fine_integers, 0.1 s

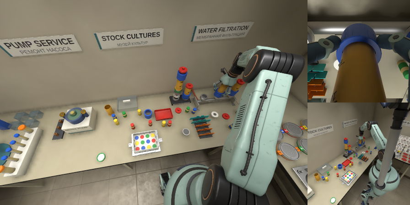R 518 -368 141, 1 0 -100, -49 -87 -1, 54, tips 0 -35 146, 31 16 146, -30 18 146. Base. Head -9 54. Camera 42 199 770, 57 -9 -81, -15 -99 0
51764,-36761,14116,-30353,7942,-123,5387,0,-3453,14593,3104,1631,14644,-3018,1816,14604,0,0,0,-1500,9501

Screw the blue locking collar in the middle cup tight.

51670,-36741,14216,-27274,15378,-121,3907,0,-2363,14247,1304,930,14044,-1718,916,14104,-3,-18,0,-1493,9500
